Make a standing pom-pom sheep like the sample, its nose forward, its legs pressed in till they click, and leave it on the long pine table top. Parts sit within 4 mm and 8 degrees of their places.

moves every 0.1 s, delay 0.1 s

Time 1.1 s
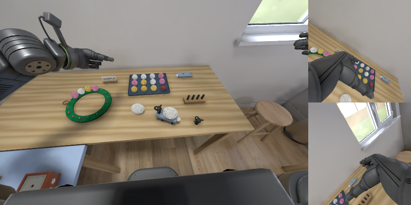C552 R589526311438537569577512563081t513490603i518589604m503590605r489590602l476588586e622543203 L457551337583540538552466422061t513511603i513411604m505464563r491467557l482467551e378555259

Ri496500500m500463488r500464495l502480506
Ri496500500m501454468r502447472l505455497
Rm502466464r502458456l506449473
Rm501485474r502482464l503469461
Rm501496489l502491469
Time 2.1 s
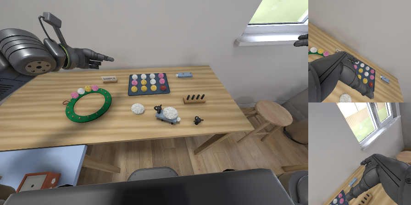C552 R589526311438537569576511564060t513489603i513588604m505536563r492533557l482532551e622543204 L457551337583540538552466422061t513511603i513411604m505464563r491466556l482467550e378555259

R488511512499488486500e508502518
R483517518499482479500e511504529
R477523524499476473500e514507539
R471529529500470467500e514506548
R464534532502464461500e513508559
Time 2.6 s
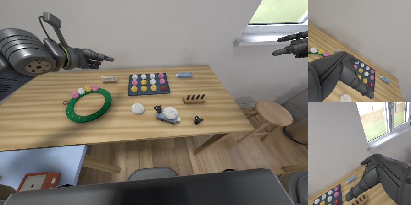C552 R583532317435553555563496578060t513489603i513588604m505536563r492533556l482533550e625544211 L457551337583540538553466422061t513511603i513411604m505464563r491466556l482467550e378555259

R457539534505459456500e510508566
R451544534508454453500e506509571
R446548534511450451500
R442551532514447450500
R438552529518444451500
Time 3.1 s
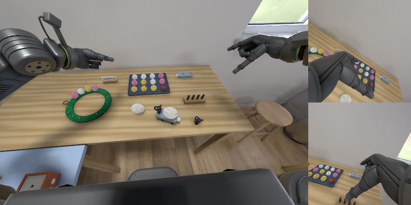C552 R567550329454585527499469595060t513489603i513588604m505536563r492533556l482533550e629547235 L457551337583540539553466422061t513511603i513411604m505464563r491466556l482467550e378555259

R437552526521443453500e483510575 Le500500501
R436550522523443456500e478510573
R437546517524445459500e475507567
R439542513524448464500e471507561
R443537509523452469500e471505553
